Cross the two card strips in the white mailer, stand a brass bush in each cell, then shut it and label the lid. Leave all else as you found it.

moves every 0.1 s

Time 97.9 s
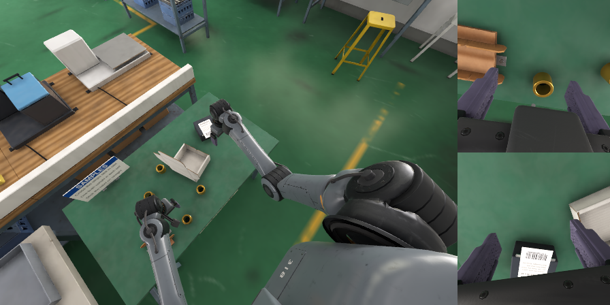C565 R495696364500600500433500425094e546647290 L435710271500600500567500575094e475651189 E452565

R500500500500500500460
R497503502503500502460
R493508504507499505460
R482517501510496508500
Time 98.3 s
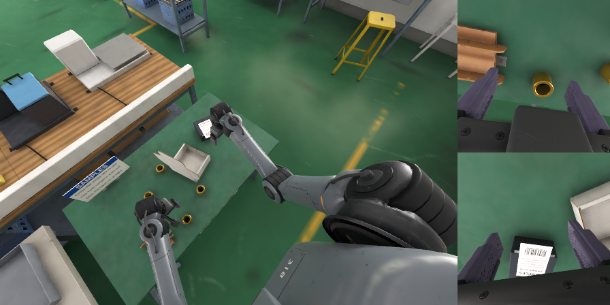C565 R492698365495600507434502425082e547647288 L435710271500600500567500575094e475651189 E452565

R466525495511492509460
R455525486506489506461
R452520476499486501500
R460513476495487498500
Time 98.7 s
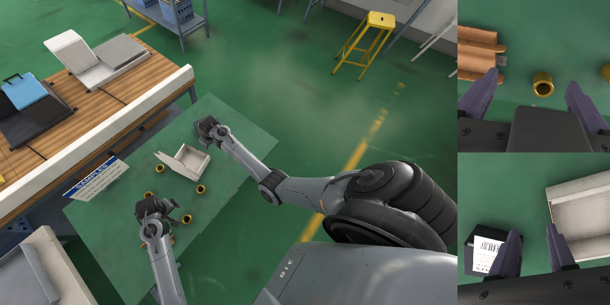C565 R476707359487599511447503415035e543647286 L435710271500600500567500575094e475651189 E452565

R473508482495491497500
R486504490497495498500
hold
hold
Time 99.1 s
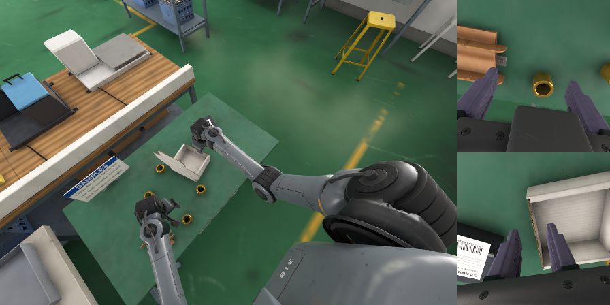C565 R468710354490599505454500411036e538644288 L435710271500600500567500575094e475651189 E452565

hold
R500502500
R498509501
R497517502
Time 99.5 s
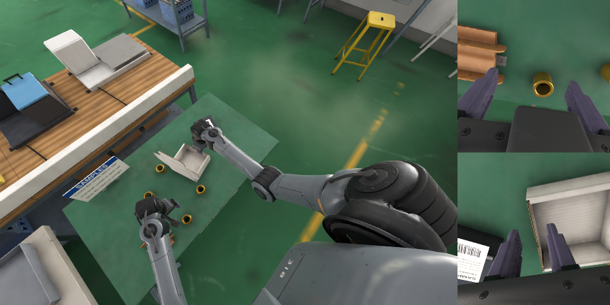C565 R468712354489599505454500411036e537644289 L435710271500600500567500575094e475651189 E452565

R497523502
R498526502
R498525501
R498520501500499500464
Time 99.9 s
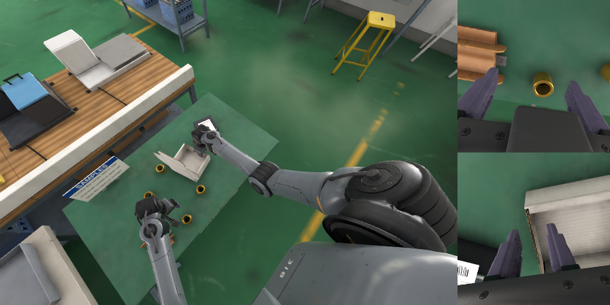C565 R466724355490599505454500411036e535642292 L435710271500600500567500575094e475651189 E452565

R499511501
hold
hold
R500500499
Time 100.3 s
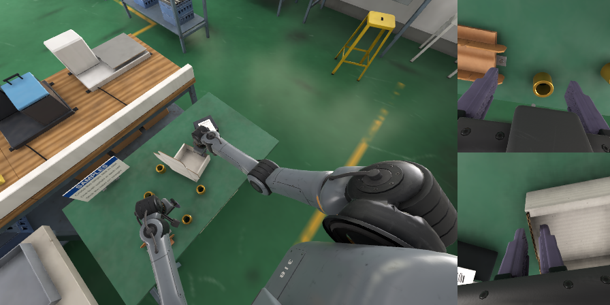C565 R466725355489599505455500411012e534641293 L435710271500600500567500575094e475651189 E452565

hold
hold
hold
R501500499500501500500
R506499496500505500500
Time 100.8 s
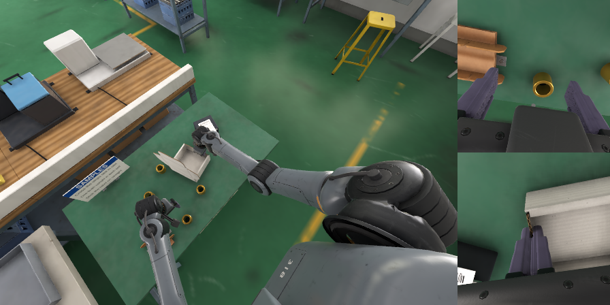C565 R466725355490599505454500411003e534641293 L435710271500600500567500575094e475651189 E452565

R512498491500510500500
R517498485500516500500
R519499482500520500500
R519500481500521500500
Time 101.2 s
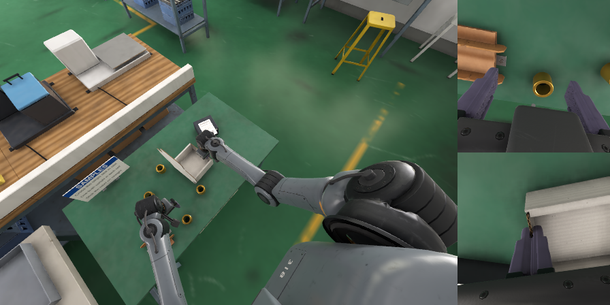C565 R473724349491599508435500424003e541647284 L435710271500600500567500575094e475651189 E452565

R519500481500521500500
R519500481500521500500
R519500480499520500500
R519500481500520500500
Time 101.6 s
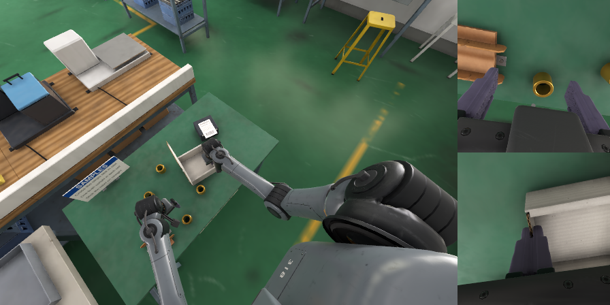C565 R482724340494599510415500448003e549651274 L435710271500600500567500575094e475651189 E452565

R519500481500520500500
R518500482500520500500
R514500482500520500500
R511500483500520500500
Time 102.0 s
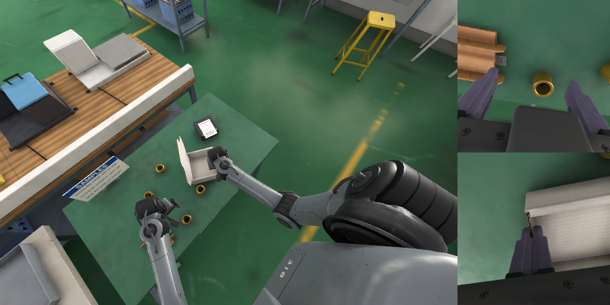C565 R489724332497599511403500477003e556653267 L435710271500600500567500575094e475651189 E452565

R510500483500520500500
R509500483500521500500
R508500483500521500500
R508500483499520500500
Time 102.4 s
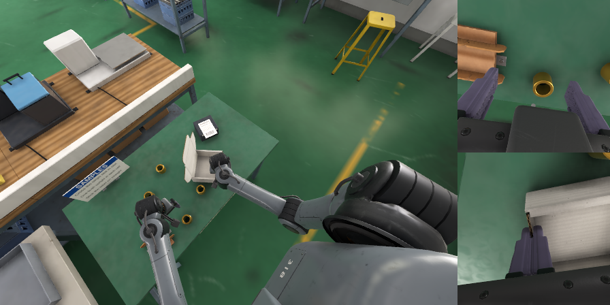C565 R493724325500599512400500506003e560654264 L435710271500600500567500575094e475651189 E452565

R509500483500520500500
R509500483500520500500
R508501483500520500500
R506501485500518500500
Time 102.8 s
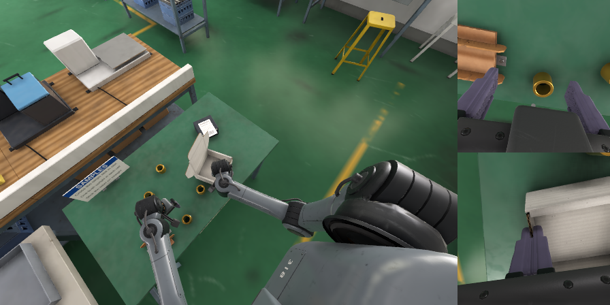C565 R498725317504599511408500540003e562654262 L435710271500600500567500575094e475651189 E452565

R504502489500515500523
R502501495500508500500
hold
R500500500
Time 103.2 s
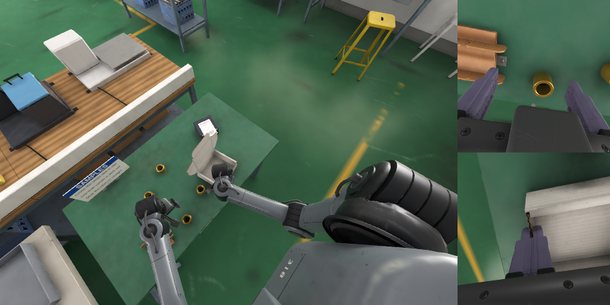C565 R499725314506599510415499552003e562654261 L435710271500600500567500575094e475651189 E452565

hold
hold
hold
hold
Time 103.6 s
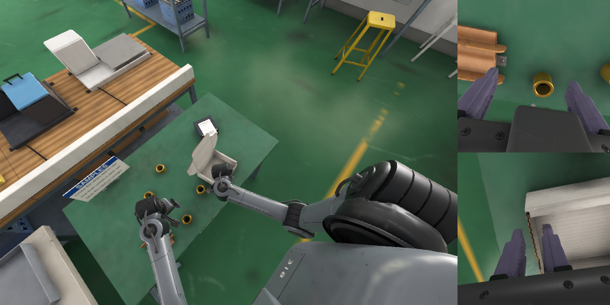C565 R499725314506599510415500552026e562654261 L435710271500600500567500575094e475651189 E452565

R500492500 L498500499500500501500
R500482501 L496500497500501503500
R499473501 L495501497500502504500
R498470500499498500500 L494501496500502504500
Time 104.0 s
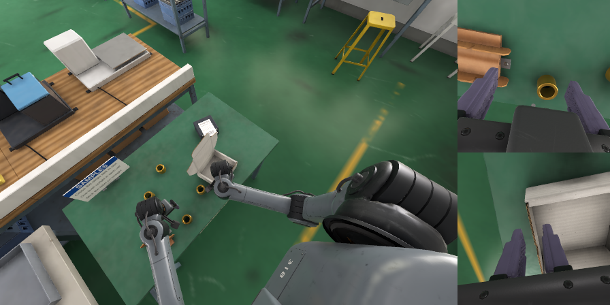C565 R498718314505599510415499552026e566654269 L434710270496600500568503574094e473651187 E452565

R494480496498487499500 L491500495500502506500
R488492491497475500500 L490501494500502507500
R484500488497470500500 L491501492500502506500
R485503489498470500500 L493501494500502505500
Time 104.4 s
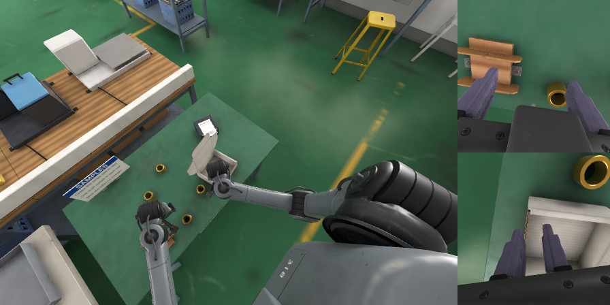C565 R493713310503600508401501517026e568653272 L430710267486599500570510571094e469652183 E452565

R488503493498476501500 L495501497500502504500
R492502496498484501500 L496500498500501503500
R496501498499492500500
R500501500 L499500500500500501500
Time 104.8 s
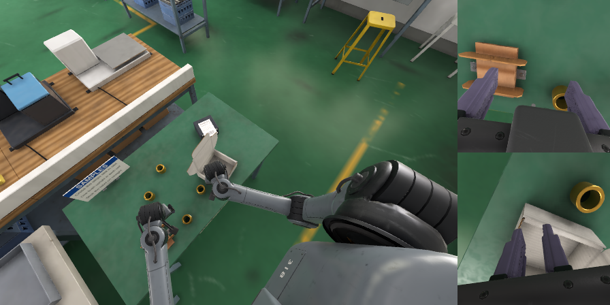C565 R490714309501600506400501496026e566654268 L428711266482598500570512570094e466652180 E452565

hold
hold
B500501500
L500500500 B500508498
B499520496
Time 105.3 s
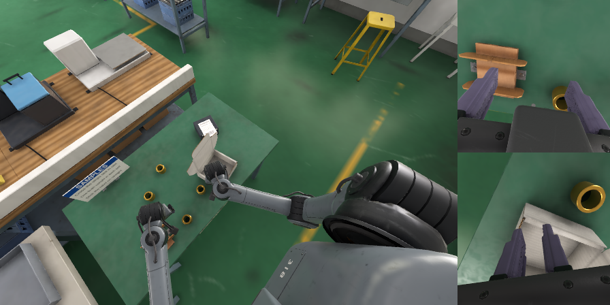C565 R490714309501600507400501496026e566654267 L428711266482598500570512570094e466652180 E452565

B498535493
B497547490
B497555488
R499500499 B497558488
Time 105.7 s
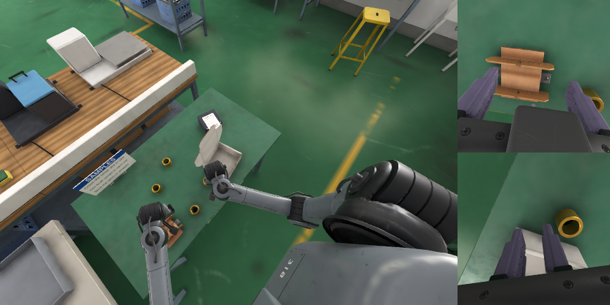C565 R490714309501600506400501496026e566654267 L428711266482598500570513570094e466651180 E452565

B497557488
B497553489
B498544491
B498532493
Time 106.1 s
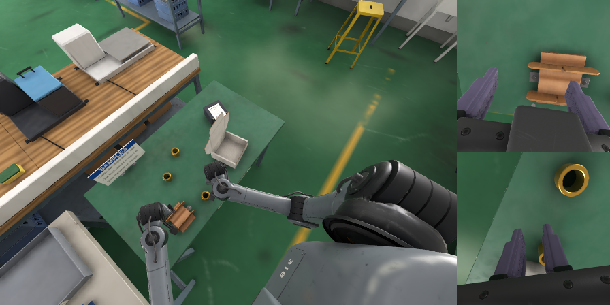C565 R490714308500600506400501496026e565654266 L428711266482598500570513570094e465651179 E452565

B499518496
hold
hold
hold
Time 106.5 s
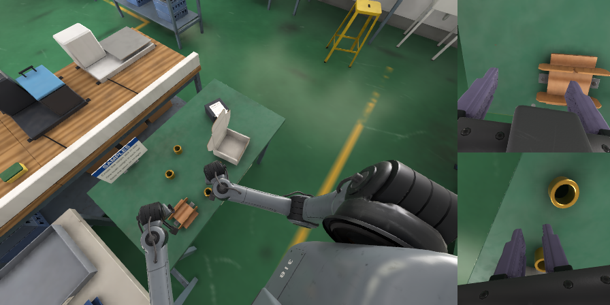C565 R490714308501600507400501496026e566654268 L428711266482598500570513570094e466651180 E452565

hold
hold
hold
hold
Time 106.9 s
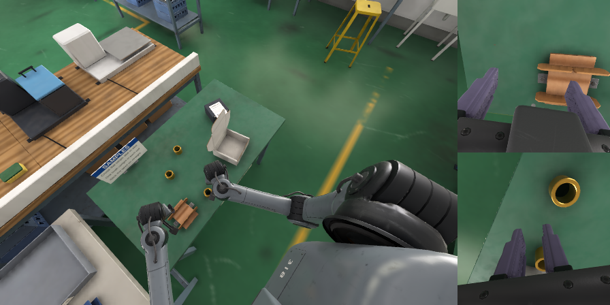C565 R490714308501600506400501496026e566654268 L428711266482598500570513570094e466651180 E452565

E505500
E525499
E557498
E590497
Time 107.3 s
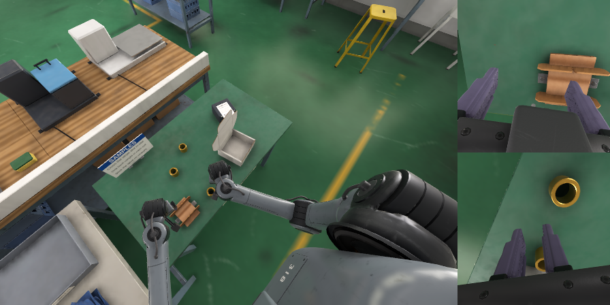C565 R494714309501600506400501502026e568654264 L430711270482598501574513566094e463652182 E455564

E616496
E627496
E621496
E600497
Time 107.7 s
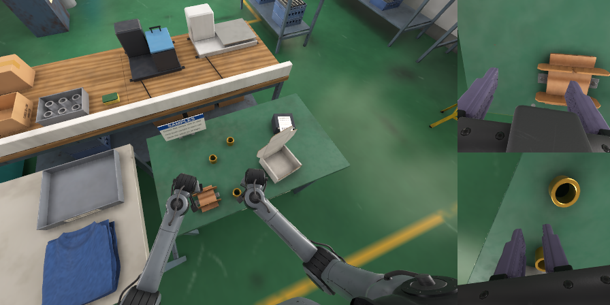C564 R535714302504600505416501555026e573654225 L460711303485598511598513517094e441652211 E487563

E566498
hold
hold
hold
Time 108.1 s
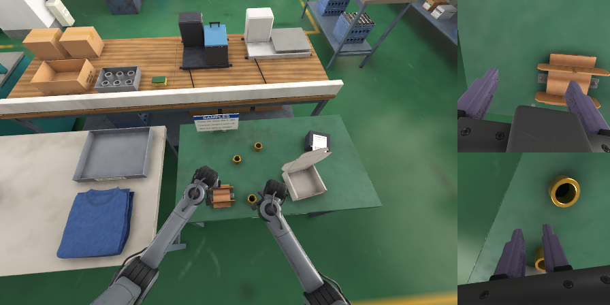C563 R549714293505600504431501572026e569654209 L476711311488598514599513495094e437652225 E500563

hold
hold
hold
R496500501500494500506 L499500501501500500460
R491500501500486500500 L498501503502501500460
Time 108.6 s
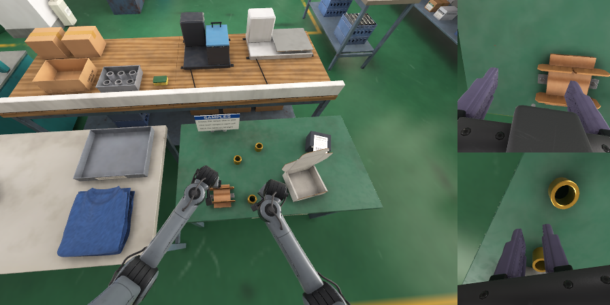C563 R548714293505600504426501568026e569654209 L476711312488598515599513494094e437652225 E500563

R484501502500476500500 L498501504503501500460
R479501503500469500500 L498501503503501500460
R477501503500465500500 L497501503502501501460
R477501503500464500500 L497501503502501501470
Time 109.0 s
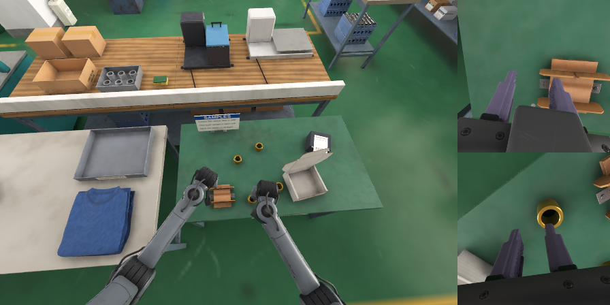C563 R540714294503600506405501532032e567654209 L475712313488598518599513493047e435652226 E500563

R476501503500464500500 L497501505504501500500
R476500502501464500500 L496502507505502500500
R476500502501464500500 L495502508506503500500
R476501502500464500500 L495502509507502500500
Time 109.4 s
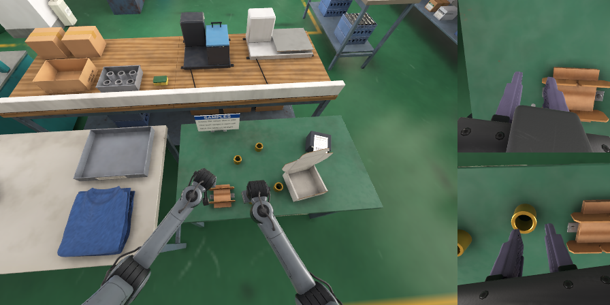C563 R528715296500600507405502470032e564654209 L474712316489596527599514491031e431651226 E500563

R475501502500464501500 L495502509507502501500
R475500501500464501500 L494502509507502501500
R476500500500464501500 L495502508506502500500
R476500500500464501500 L496502507505502500500
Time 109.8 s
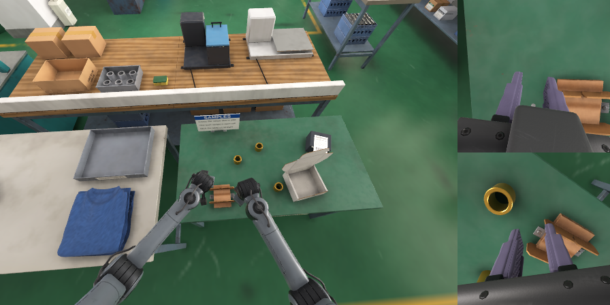C563 R517715296495600505435501424032e559654211 L471713320489592536598516490031e426650227 E500563

R476500500500464501500 L496502505504502501500
R475500500500464501500 L497501504503502500500
R476500499500465501500 L498501504503501500500
R478500499500467501500 L498501503503501500500
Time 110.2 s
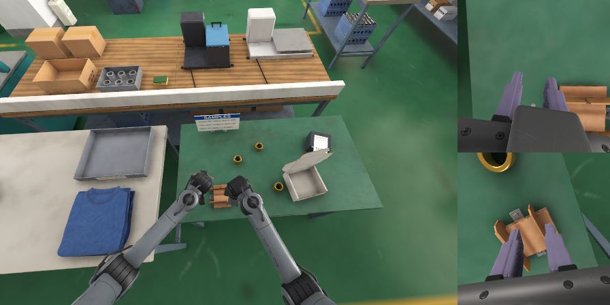C563 R507715296492600502485500401032e554653215 L470714322489590541598517488031e423650227 E500563

R483500499500475501500 L498501503503501500500
R488500499500483501500 L499501503
R495500499499491501500 L499500502501500500500
hold
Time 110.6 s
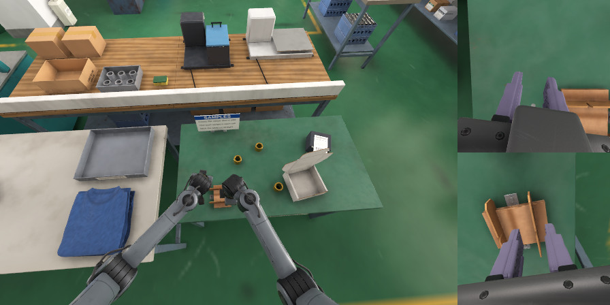C563 R502715295491600499507500400032e551653218 L469714323489589544598518488031e422649227 E500563

L500500500
hold
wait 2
R499509500
R498519499
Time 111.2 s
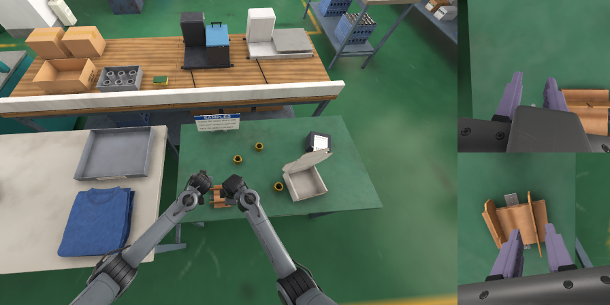C563 R502717295491600499507500400032e551652218 L470714323489589544598518488031e422649227 E500563

R498526499
R498528500
R498526500
R499521500501500500468
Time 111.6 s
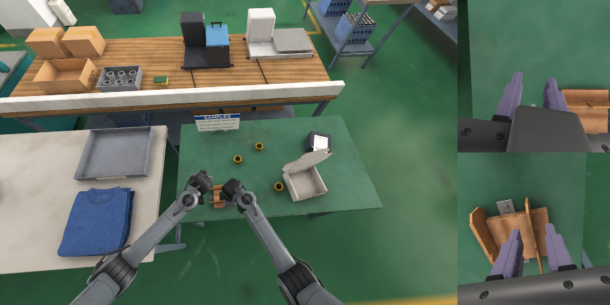C563 R501728295491600499507499400032e552652221 L470714323489589544598518488031e422649227 E500563

R499512500
hold
hold
hold
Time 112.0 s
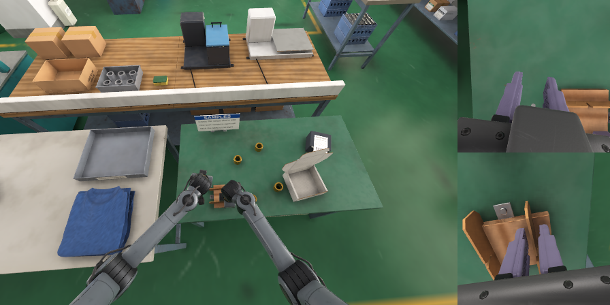C563 R501732295491600500507500400018e553652222 L470714323489589544598518488031e422649227 E500563

hold
R500498500
R500490500
R502481500499501500500
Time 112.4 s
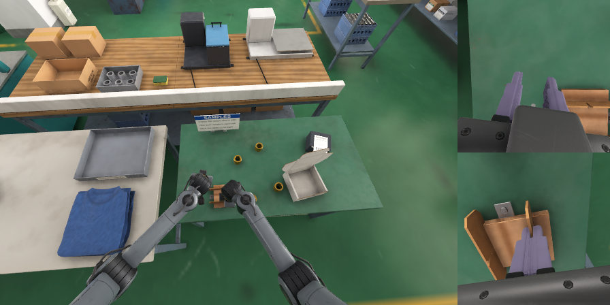C563 R501731295491600500507500400002e553652222 L470714323489589544598518488031e422649227 E500563

R511475499499504499500 L501501500502503501500
R524474498498509499500 L501502500504507501500
R541480495497515498500 L502503500507513500500
R554487494496520497500 L504505500510519500500
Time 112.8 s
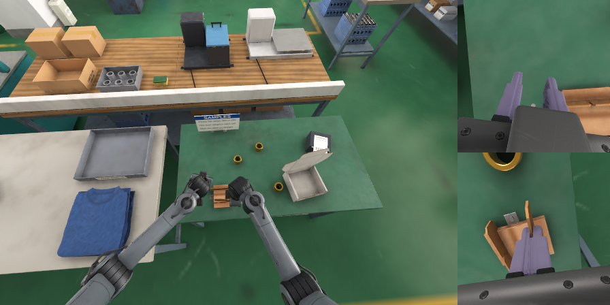C563 R512719294492600498493498400002e554653214 L470715323494586550596519479031e418648226 E500563

R562491494495523497500 L505506499512523501500
R565492494495525497500 L506505498511524500500
R565493495496525497500 L506505497509525498500e474490498
R566493498496525497500 L506505495507527497500e475488501
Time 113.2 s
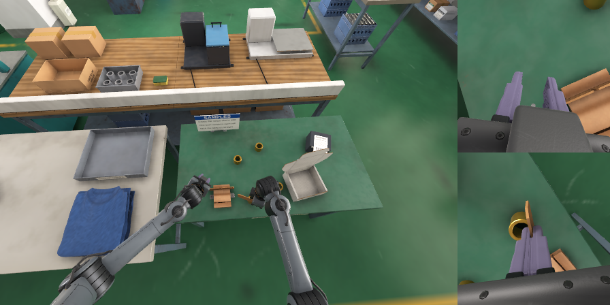C563 R540715291494600494458492410002e557654206 L473717322515577562583525449031e407645225 E500563

R565494503497525498500 L505504495504527497500
R565494508499524498500 L506503494501527496500
R565495513501524498500 L506503492498527495500
R564496517502524498500 L505503490495526495500
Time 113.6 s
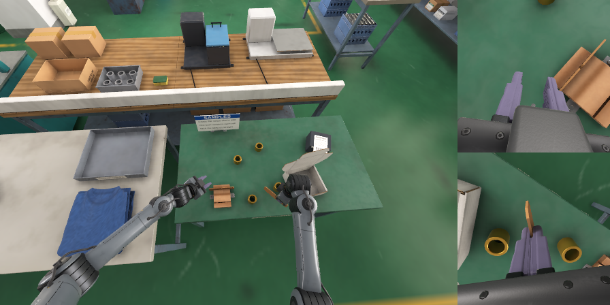C563 R568713294494600494427491432002e559654208 L475719319543574552557523421031e399639229 E500563

R561498523503524498500 L504502489493526495500
R559498529505523498500 L503501488491525495500
R556499532506521498500 L502500489490523495500
R551500532506519498500 L502499489490522496500
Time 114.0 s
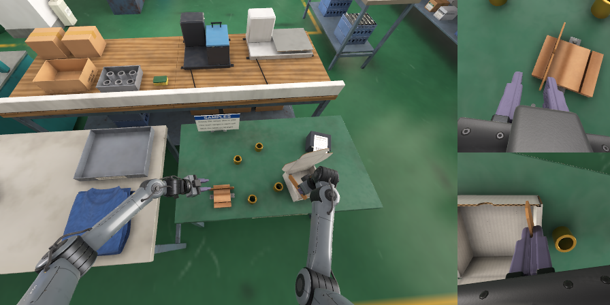C563 R592712304495600501410496457002e565653220 L476720314562574527528511405031e399634240 E500563

R538500525506515498500 L502499492492517497500
R524499516504509499500 L501499496495510498500
R510501506502504499500 L500500496497505500500
R503501502
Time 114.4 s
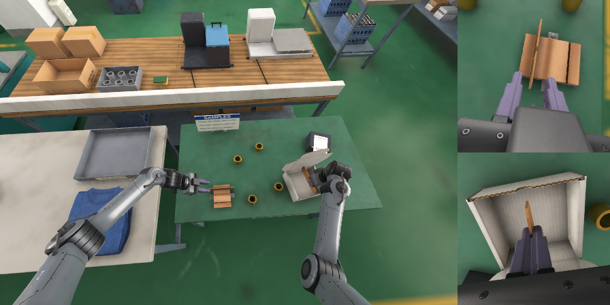C563 R606712313497600509403499475002e570652227 L477720311568573506508500400031e403631249 E500563

R500500500500500500500
hold
R500501500 L500501501
R501510500 L503504501
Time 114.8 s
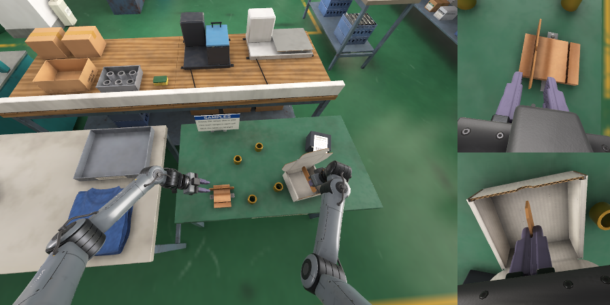C563 R607712313498600509403500476002e570651227 L477719311568573505507500400031e403631249 E500563

R501520501 L507508500
R501528501 L511512500
R501531500e500498506 L513515501
R500528499e499498506 L515516501
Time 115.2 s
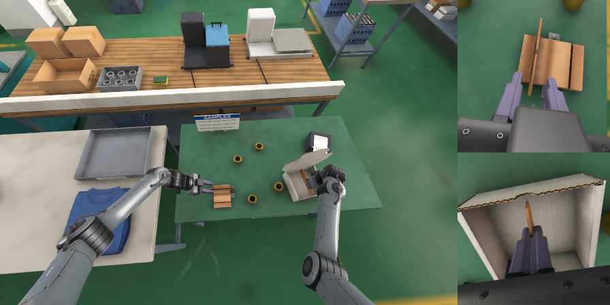C563 R607722314497600509403500475002e570651229 L480724311568573504507500400031e409633251 E500563

R499523500 L514515501
R500517500 L512512501
R500512500500499500514 L509509501500500500468
L504505501
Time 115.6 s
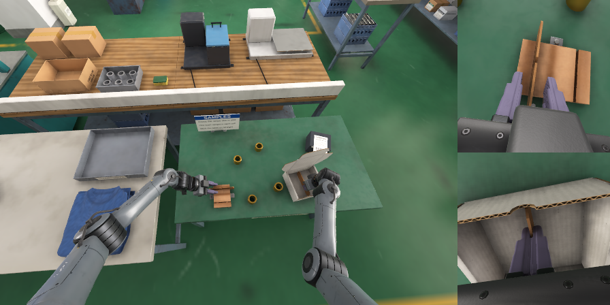C563 R607731314498600509403500475002e571650231 L486730311568573505507500400031e416634253 E500563

R500501500 L501502500
hold
hold
hold
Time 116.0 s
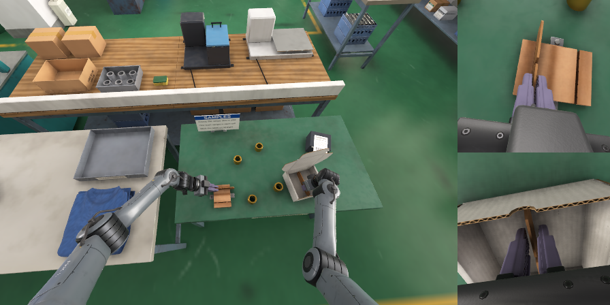C563 R607732313497600509403500475016e571650231 L487731312568573504507500400006e417635253 E500563

R500498500 L500498500
R500491500 L500491500
R500482500 L500482500500499499500
R499473500 L503473500496496498500
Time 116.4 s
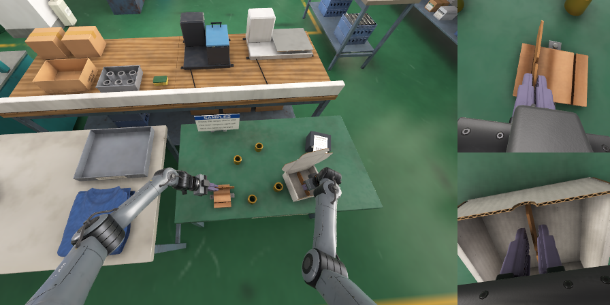C563 R607729314498600509403500475016e571651230 L487728312568573505507500400006e413634252 E500563

R497468500501499499520 L509468499490493495500
R488470503508492495500 L516469498483488492500
R476475505514485490500 L522472497477483489500
R465481504518480487500 L524475495474481487500
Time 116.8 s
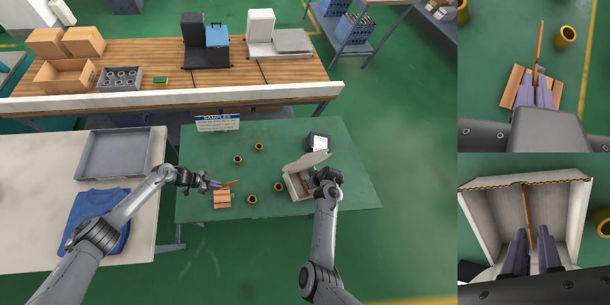C563 R602715315504598520407511464016e567653219 L494713311575566501524474406006e411635250 E500563

R461483506521477486500 L525477496474480486500
R459483506523475487500e496503451 L525478498473481487500
R458482505523475488500e499500454 L525477499472482486500
R457480504522474489500e504497459 L523478500472483486500
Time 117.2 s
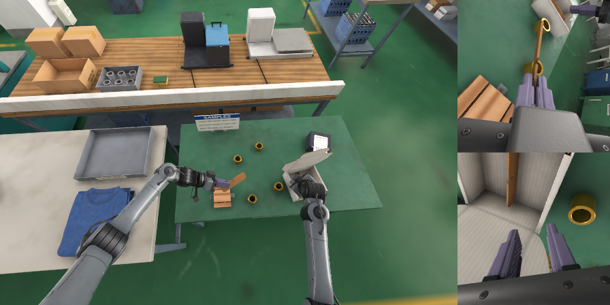C563 R586708317509587549427539445036e566654198 L503704310586552501538438431006e417639247 E500563

R457479501522473490500 L522480500472484486500
R458479499522473491500 L523481501472484486500
R457478497522473492500 L522481501471485485500
R457477495521472493500 L521481503471486485500
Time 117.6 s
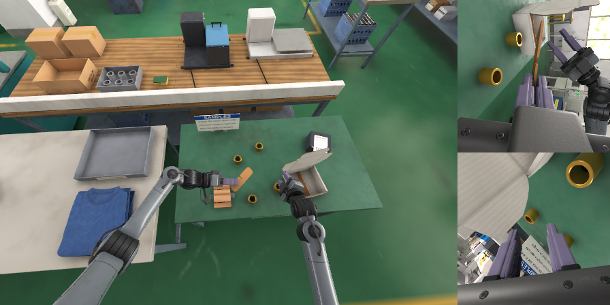C563 R567698317495565576459568439036e571652184 L513695310594533505533409474006e424644242 E500563

R457477494520471494500 L520483504472486485500
R460478493519472494500 L520483504472487485500
R463480491517475495500e523495499 L518485504473488485500
R472485493513481496500e516497502 L513488504479490488500
